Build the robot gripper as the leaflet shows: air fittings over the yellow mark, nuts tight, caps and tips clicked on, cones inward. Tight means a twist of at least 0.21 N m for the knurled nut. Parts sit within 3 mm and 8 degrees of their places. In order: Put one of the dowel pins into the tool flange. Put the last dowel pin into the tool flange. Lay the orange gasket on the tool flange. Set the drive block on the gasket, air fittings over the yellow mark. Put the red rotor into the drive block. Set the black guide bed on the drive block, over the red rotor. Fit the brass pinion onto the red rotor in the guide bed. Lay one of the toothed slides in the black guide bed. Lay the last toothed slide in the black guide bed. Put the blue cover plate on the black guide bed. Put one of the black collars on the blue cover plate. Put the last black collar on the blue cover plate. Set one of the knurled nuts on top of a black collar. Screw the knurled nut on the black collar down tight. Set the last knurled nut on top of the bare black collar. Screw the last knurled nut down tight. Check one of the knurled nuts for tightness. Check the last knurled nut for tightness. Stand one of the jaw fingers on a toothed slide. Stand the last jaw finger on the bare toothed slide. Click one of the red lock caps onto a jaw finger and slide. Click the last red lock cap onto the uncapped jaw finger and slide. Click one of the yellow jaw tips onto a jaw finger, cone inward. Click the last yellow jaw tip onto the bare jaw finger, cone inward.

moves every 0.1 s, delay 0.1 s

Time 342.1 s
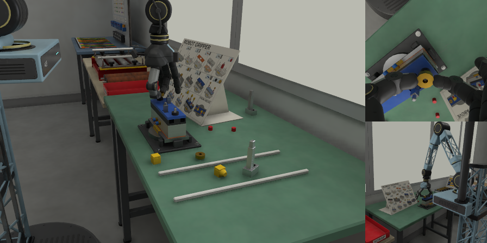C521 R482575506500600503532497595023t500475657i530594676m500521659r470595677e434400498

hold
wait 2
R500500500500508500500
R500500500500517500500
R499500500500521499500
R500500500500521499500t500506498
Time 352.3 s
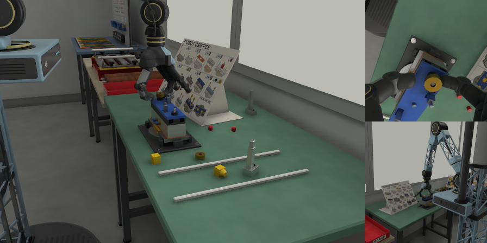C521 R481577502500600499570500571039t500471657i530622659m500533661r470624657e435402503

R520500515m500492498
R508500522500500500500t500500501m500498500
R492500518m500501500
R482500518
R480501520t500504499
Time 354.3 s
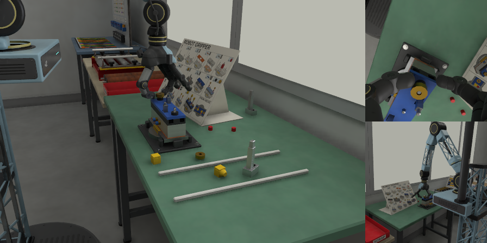C521 R477577510500600499570500571033t500471658i530622659m500527660r470624657e432401507

R511499479t500500501e508501487
R519500481t500499501e510503489
R517501481m500494499e510504491
R518501496m500492498e509506501
R520500515m500492498e507507511
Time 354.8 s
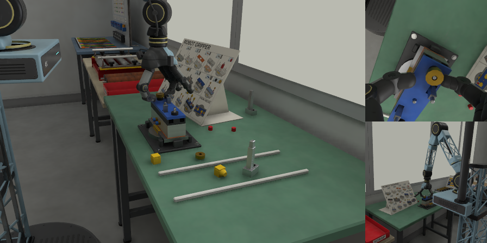C521 R482577501500600500570500571038t500471658i530622659m500532661r470624657e435402503

R509500522m500497499e500503513
R492500518m500501500e494499511
R481500518t500502499e490496510
R480500520e489496510
R479500506t500505498e490495502
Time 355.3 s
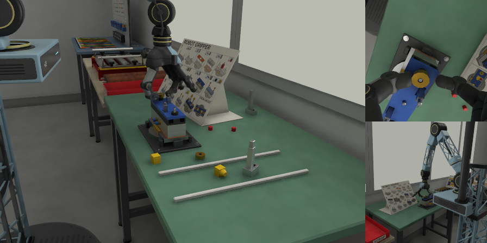C521 R482577509500600500570500571036t500467659i530622659m500526660r470624657e433402508

R480500486t500505498e494494491
R494500477t500501499e501497485
R511500479t500500501e508501487
R518500481t500499501e510503489
R517500481m500494499e510504491
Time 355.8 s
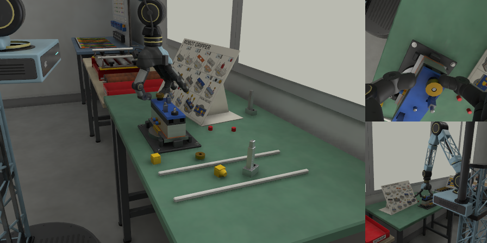C521 R478577505501600500570500572038t500472657i530622659m500532661r470624657e433401505

R519500496m500492498e509506500
R520500514m500492498e507507511
R508500521m500498500e500504514
R492500518m500501500e494499511
R482500518e490497510
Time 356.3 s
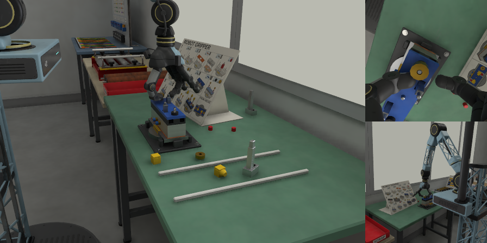C521 R486577505500600499570500571034t500469659i530622659m500526660r470624657e435403506

R479500520m500501500e489496511
R478500507t500505498e490495502
R479500487t500505498e494494491
R494500477t500502499e501497486
R511500479t500499500e508502487
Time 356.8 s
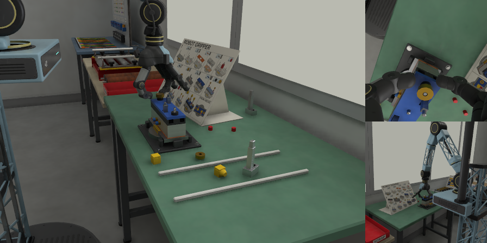C521 R476577508500600499570500571033t500471658i530622659m500527660r470624657e432401507

R519500481t500499500e510504489
R520500480m500495499e510504490
R520500493m500492498e510506499
R520500514m500492498e507507510
R508500523m500498499e500504514
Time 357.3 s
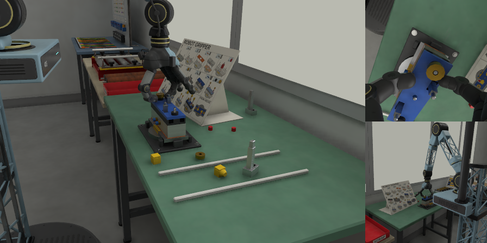C521 R485577501500600500570500571033t500471657i530622659m500527660r470624657e436403504

R492500518e494499512
R481500517m500501500e490496510
R481500520t500504499e490496511
R488500509t500505499e493497504
R496499491500498500500t500505499e499498494
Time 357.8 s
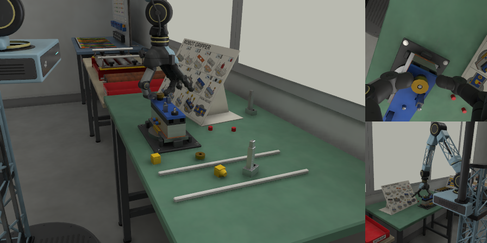C521 R481577510500600500570500571035t500468658i530622659m500526660r470624657e433402508

R503497483501489500500t500502500
R507494487500479500500t500499500
R505493494500474500500t500499500
R502493498500474500500
R500495499500483500500
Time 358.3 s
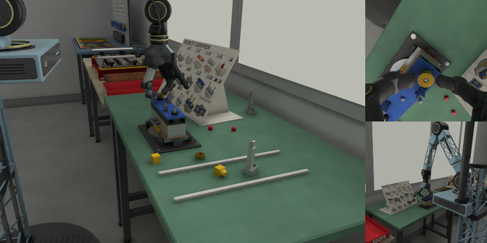C521 R482575506500600500546500589032t500471658i530622659m500526660r470624657e433400501

R500498500500492500500
hold
hold
hold
hold
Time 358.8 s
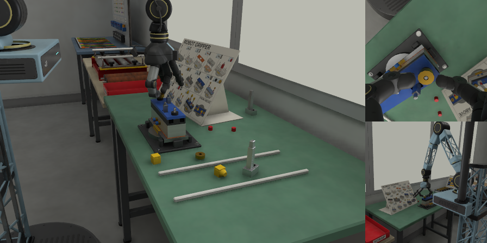C521 R482574506500600500535500594032t500471658i530622659m500526660r470624657e433400500

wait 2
Rt500504500i500503497m500497500
Rt500505500m500496500
Rt500505500m500496500
Rt500504500i500503497m500496500
Rt500503500m500496500
Rt500503500m500496501
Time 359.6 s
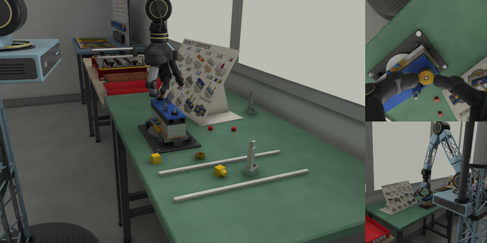C521 R482574506500600500535500594021t500477658i530621661m500521660r470624657e433400500

Rt500503500m500500501
Rt500501498m500496498
Rt500502498i500502498m500495497r500498501
Rt500502498i500501499m500494497r500497502
R500500500500503500500i500501499m500494498r500495504
R500500500499508501500t500503499i500501499r500495504
R500500501499512501500t500504498i500501499m500493497
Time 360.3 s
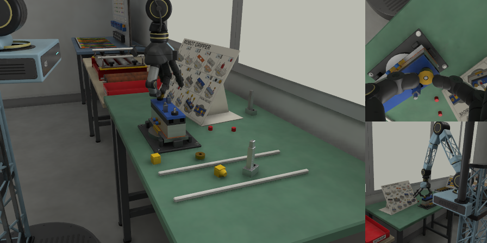C521 R482574506500600500538500593020t500477658i530618663m500520660r470620660e432400501

R501500500500514500500i500501499m500492497r500495504
R501500500500514500500
R500500500500514500500t500506497i500501499m500491496r500496503
R500500500500514500500
R500500500500514500500t500508496m500489495r500497502
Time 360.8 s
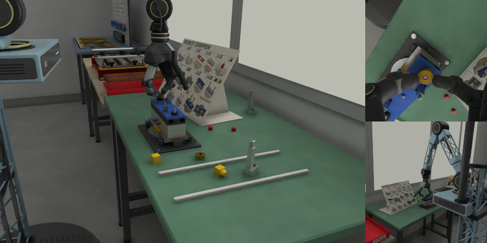C521 R482574506500600500557501582021t500476658i530615665m500520660r470615665e432400503

R500501500500514500500
R500501500500514500500i500502498m500488495r500497502
R500501501500514500500t500509496m500487494r500497502
R500500501500514500500
R500500500500514500500t500510495i500503498m500486493r500497502
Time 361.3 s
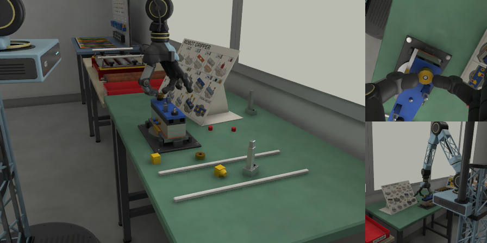C521 R482574506500600500577500564021t500476658i530611668m500520660r470610668e431400506

R500501500500514500500e498501510
R500500500500514500500t500511494m500485492r500497502
R500500500500514500500
R500500500500514500500t500512494i500499500m500483492r500497502
R500500500500514500500
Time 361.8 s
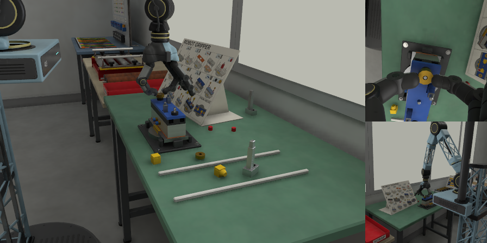C521 R482574506499600500591500542019t500477658i530614666m500519660r470607670e431401510

R500500500500514500500t500513493i500499501m500482490r500497502
R500501500500514500500i500494504m500481490r500497502
R500501500500514500500
R500501500499514500500t500514492i500498501m500480489r500498501
R500501500499511500500
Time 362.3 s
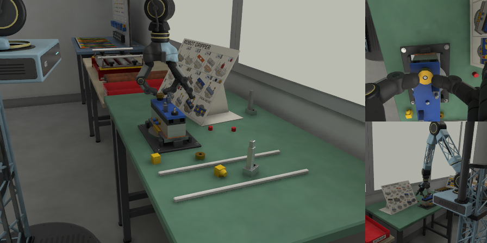C521 R482574506499600500598501519019t500477659i530604673m500519660r470603673e430401513

R500501500500506500500t500515492i500507495m500479488r500498501
Rt500516491i500506496m500478487r500497501
hold
Ri500504497m500477486r500497501
Rt500509496i500501499m500487494r500499500
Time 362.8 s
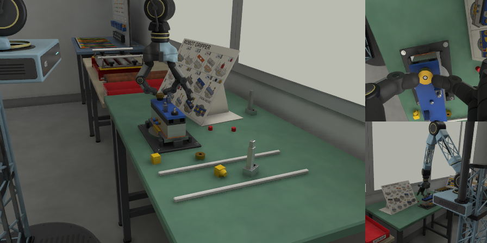C521 R482574505499600500599501512019t500477658i530606672m500519660r470599674e430401513

Rt500499500i500499500m500499500r500502499
Rm500501500
Rt500499500
Rt500499500m500502500r500501500
Rt500498500i500507496m500503500r500502499
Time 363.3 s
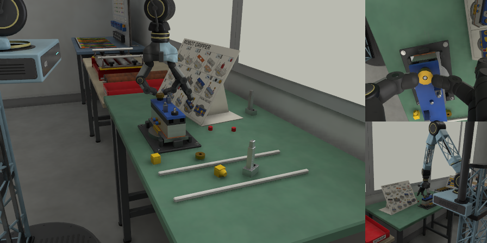C521 R482574506499600500599501511021t500476658i530599676m500520660r470601673e430401513

R500500500t500494500i500509495m500506500r500503499
Ri500511493r500513492
Rt500498500i500514490r500516489
Ri500510493r500515489
R500500500500499500500i500514489r500511491
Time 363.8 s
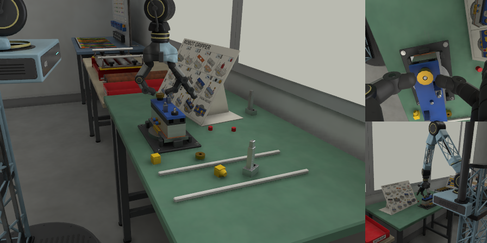C521 R482574506499600500599501511031t500472658i530612668m500525660r470616663e430402513

R500500500500497500500r500507494
R500500500500491500500i500509493r500505496
R500500500500483500500i500505496
R500500500500477500500i500504496
R500500500500472499500
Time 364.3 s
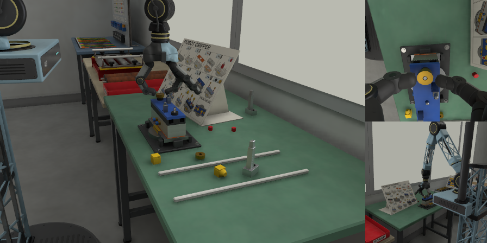C521 R482574506499600500596501528030t500472658i530622659m500526660r470624657e430401512

R500500500501470499500i500502498
R499500499501470500500
R500500499500470500500
R500500500500470500500
R500500500500471500500
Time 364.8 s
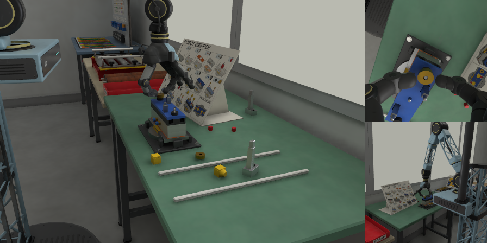C521 R482574506500600500563500578030t500472658i530625657m500526660r470625657e432400503

R500500499500474500500
R500500500500480500500
R499500501500488500500
R500500500500494500500
hold
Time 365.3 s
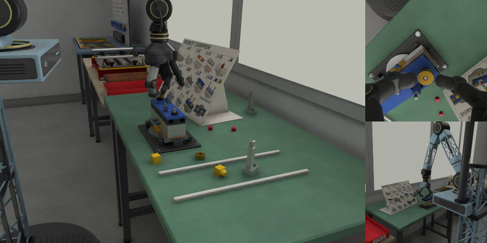C521 R482574506500600500535500594030t500472658i530625657m500526660r470625657e433400500

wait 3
Rt500502500m500498500
Rt500505500m500495500
hold
Rt500504500m500495500
Rt500499500m500499500
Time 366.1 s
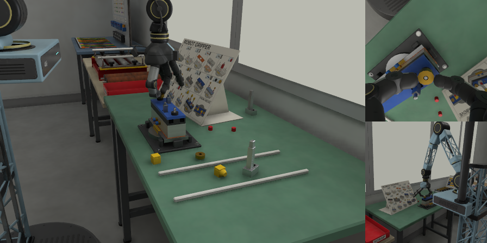C521 R482574506500600500535500594023t500475658i530625657m500522660r470625657e433400500

Rt500501498i500498502m500495497r500498502
R500500500500501500500i500495504r500496504
R499500500500506500500t500503498i500494505m500495498r500494505
R499499500501511500500i500495504r500496503e498500506
R499499500501513500500i500497503m500495498
R500500500500513500500t500503499i500497503m500494498r500497502
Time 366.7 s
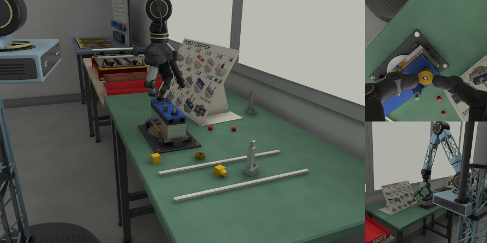C521 R482574506500600501545499589021t500476657i530619662m500520660r470619662e432400501

R500500499500514500500t500504499i500496503m500493498r500496503
R500500499500514500500i500500499m500492497r500496503
R500500499500514500500t500505498i500501499m500491496r500496503
R500500500500513500500t500505498i500497502m500490496
R500500499500513500500t500506497i500495504m500489495r500497502
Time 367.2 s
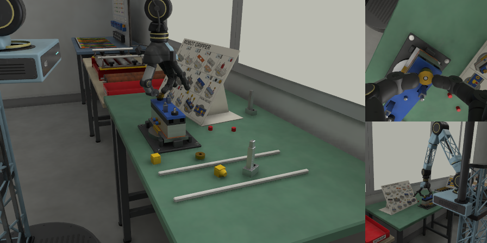C521 R482574506500600501565499576020t500477658i530617663m500520660r470614665e432400504

R500500499500514500500i500495504r500497502
R500500500500514500500t500507497i500496502m500487494r500497502
R500501500500514500500t500508496i500498501r500497502
R500501500500511500500i500498501m500486493r500497502
R500501499500507500500i500498501m500485492
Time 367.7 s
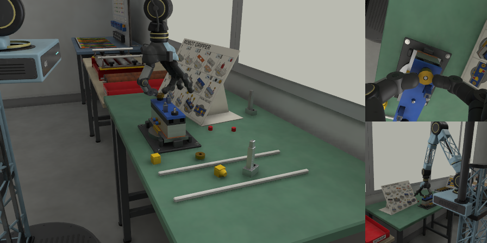C521 R482574506500600501581499558021t500476658i530610668m500520660r470610668e431400507

R500501499500505500500t500510495i500497502m500484492r500497502
R500501499500505500500
R500501499500505500500i500497502m500482491r500497502
R500501499500505501500
R500501499500505501500t500511494i500497502m500481490r500497501
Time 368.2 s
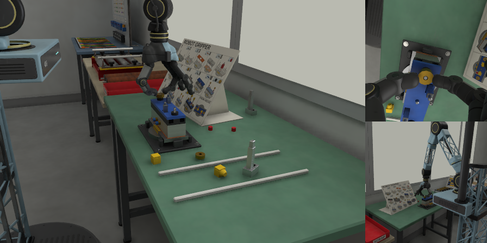C521 R482574506501600501586499551021t500476658i530607670m500520660r470606670e431400507

R500501500500506500500
R500501500500506500500t500513493i500497502m500480489r500498501
R500501500500505500500i500497501m500479488r500498501
R500501500500505500500
R499501500500506500500t500514492i500497501m500478487r500497502
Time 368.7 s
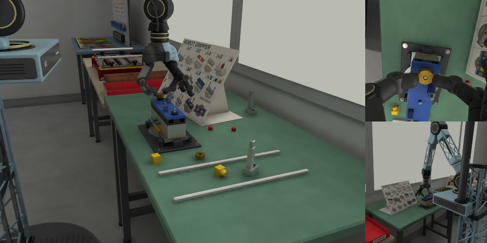C521 R482574506500600501590500543021t500476658i530602673m500520660r470603672e431400508

R499501500500509500500
R500501500500512500500t500515492i500498501m500476486r500497502
R500501500500514500500i500497502r500497502
R500501500500514500500
R499501500500514500500t500516491i500497502m500475485r500497501
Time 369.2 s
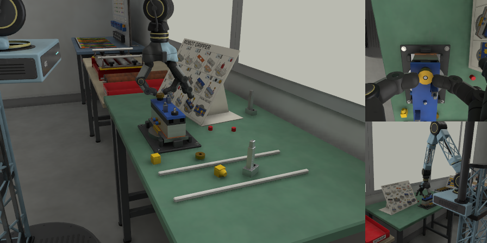C521 R482574506500600501597499526020t500476658i530599674m500520660r470599675e430401511

R499501499500513500500
R500500499500509500500i500497501r500497501
hold
hold
Rt500512493m500481489
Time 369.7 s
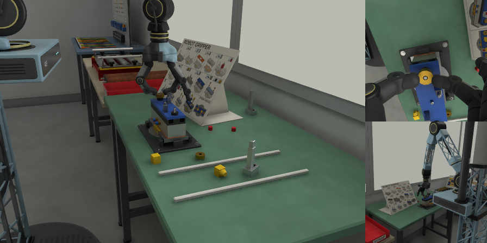C521 R482574506500600501599499511019t500477658i530595676m500519660r470595676e430401512

Rt500504498m500493497
Rt500499500m500500501r500501500
Rm500501500
Rt500498500
Rm500502500
Rt500496500m500504500r500499500
Rt500496500i500510495m500506500r500509495
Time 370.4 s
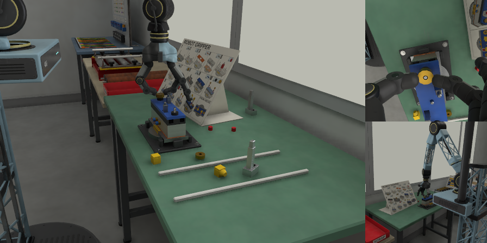C521 R482574505501600501599499511021t500476658i530595676m500520660r470596676e430401512

Ri500520489r500517490
Ri500520488r500519488
Ri500517488m500501500r500518488
Ri500511491
Ri500508494r500508494
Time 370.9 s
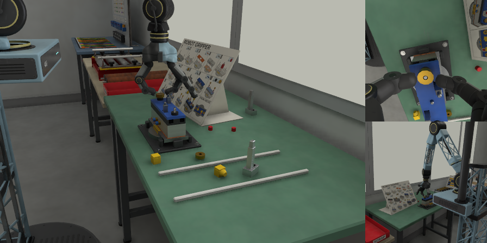C521 R482574505501600501599499511031t500472658i530616664m500526660r470616664e430401512

R500500500500498500500i500505496
R500500500500494500500r500502498
R500500500499487500500t500501500
R499500500499480500500i500503497r500502498
R499500500500474500500
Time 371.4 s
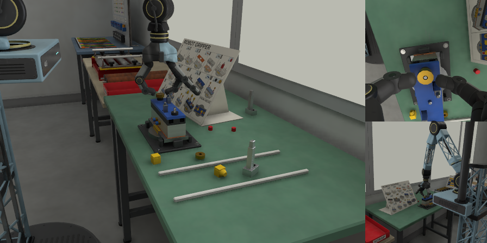C521 R482574505501600500597499524031t500472658i530622660m500526660r470622659e430401511

R500500499500471501500r500503497
R501500499500470501500
R500500500500470500500
R499500500500470500500e501499491
R499500500500470500500
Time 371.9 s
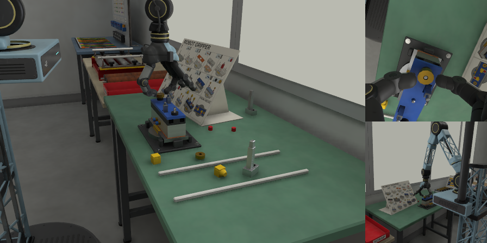C521 R482574505500600500571500570030t500472658i530623659m500526660r470622659e432400505

R500500501500472500500
R500500500500476500500
R500500499500484500500
R500500500500492500500
hold
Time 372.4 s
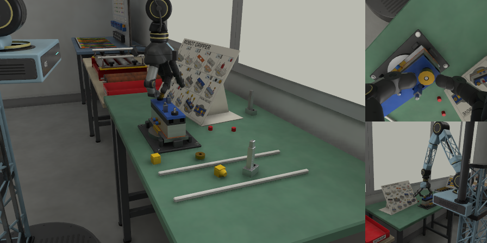C521 R482574505500600499538500592030t500472658i530623659m500526660r470622659e432400501

R500500500
R500500499500500500500
hold
R500500500t500502500i500502498m500498500r500503497
Rt500505500m500495500
Rm500495500
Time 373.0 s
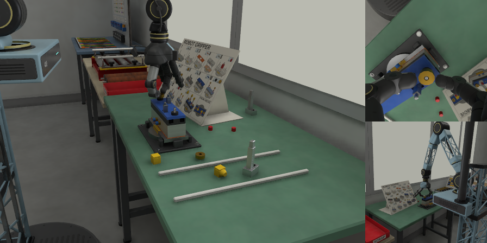C521 R482574506500600499536500593029t500473658i530622659m500525660r470622660e432400501

Rt500504500m500495500r500503497
Rt500503500m500500499
Rt500501498m500495497r500503497
R500500500500501500500i500501499m500494497r500501499
R500500500501505500500t500501498i500499500r500501499
R500500500501510500500r500501499
R500499500501513500500t500503499i500501499m500495499r500501499
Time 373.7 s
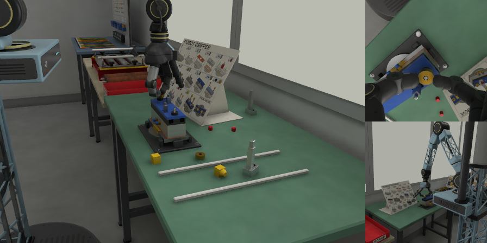C521 R482574506500600500540500592021t500476657i530618663m500521659r470619662e432400501

R500499500500514500500i500502498m500494498r500500499
R500500500500514500500t500504499m500493498
R500500500500513500500t500505498i500502498m500492497r500501499
R501500500500513500500m500491497
R501500500500514500500t500506497i500503497m500490496r500503498
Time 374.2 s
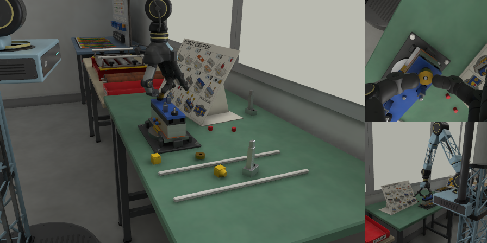C521 R482574506500600500561500579019t500477658i530614666m500519660r470614666e432400503

R500500500500514500500t500507497
R500500500500514500500i500504497m500489495r500502498
R500501500500514500500t500508496i500504497m500488494
R500501500500513500500t500509496m500487494r500499501
R500501499500510500500t500509495i500502498m500486493r500495503
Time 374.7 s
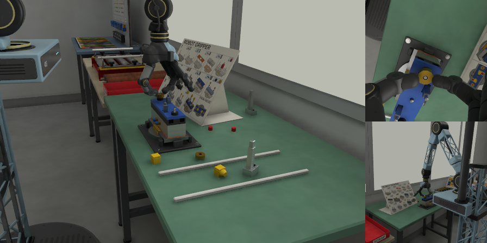C521 R482574506500600501579499562021t500476658i530613666m500520660r470616664e431400506

R500501500500507500500
R500501500500506500500t500511494i500502499m500485492r500497502
R500501500500506500500i500503498m500484492r500495503
R500501500500505500500t500512494m500483491r500494504
R500501500500505500500
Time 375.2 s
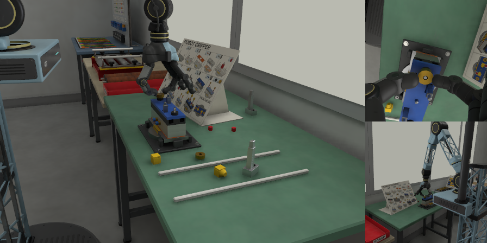C521 R482574506500600501585499553021t500476659i530613667m500520660r470611668e431400507

R500501499500505500500t500513493i500499501m500482490r500496502
R500500500500499500500
Ri500498501m500480489r500497501
hold
Rt500514492i500498501m500479488r500497501
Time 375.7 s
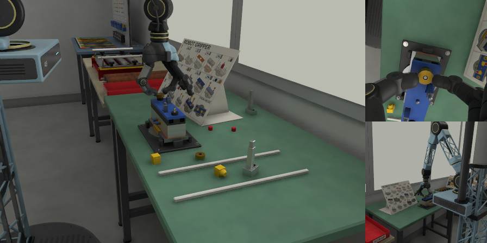C521 R482574506500600501586499551021t500476659i530612668m500520660r470603672e431400507

Rt500515492i500495503m500478488r500498502
Rt500510495i500497502m500485493r500499501
R500501500t500502499i500501500m500496499r500501500
Rt500499500i500503498m500501500r500501499
hold
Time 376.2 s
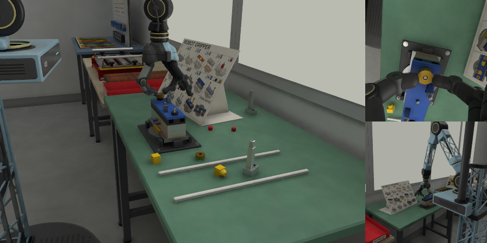C521 R482574506501600501586499551021t500476659i530612668m500520660r470602673e431400507

Rt500498500i500502498m500502500
Ri500505497
R500499500t500495500i500507495m500505500
R500497500t500493500i500508494m500508500r500509494
R502493497t500495500i500509492r500514491
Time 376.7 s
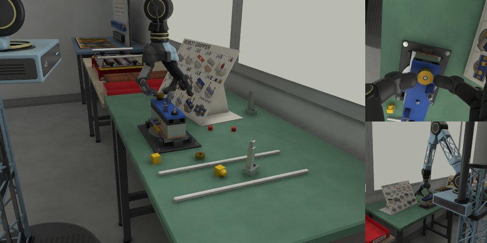C521 R482573506500600501586499551030t500471658i530613667m500525660r470604671e430400507

R506489490i500509493m500504500r500514491
R511486480501500501500i500508493r500510493
R518487468i500505496r500508494
R524490459501500501500i500502498r500507494
R527493455502500501500t500501500i500504496
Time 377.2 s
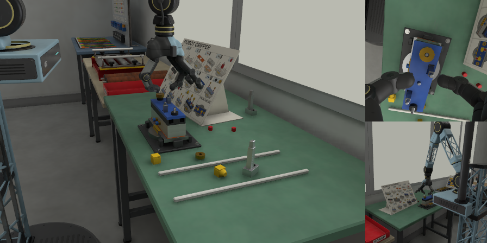C521 R489567493500600502586499551037t500468658i530622659m500529660r470621659e430398499

R527495454i500503497r500503498
R527498454501500501500i500503497
R526503455501500501500i500504496
R525511458501500501500e527516481
R522521461501500501500e531521482
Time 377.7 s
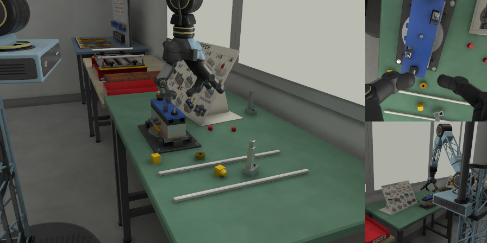C521 R501567472498600505586500551036t500469658i530622659m500529660r470625657e438402488

R519532467
R517539470501501500500
R516542471
R515541474501500500500
R514538478
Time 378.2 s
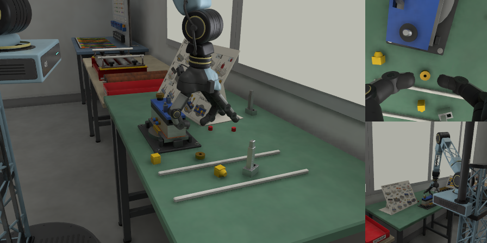C521 R512587454495600507586501551036t500469658i530622659m500529660r470625657e460419474

R510531483
R505519490
R502509496
hold
hold
